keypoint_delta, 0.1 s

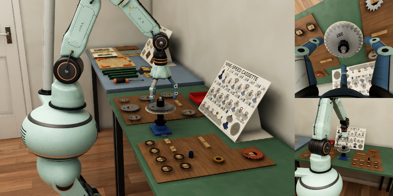R 54 547 1576, -1 100 0, 57 0 82, 112, tips 0 -64 147, 56 32 147, -56 32 147. Base. Camera 718, 0 33 94, 100 1 0

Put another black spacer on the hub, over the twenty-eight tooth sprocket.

R496478486508499513492500487t500506500i491495500m510494500 B500500500
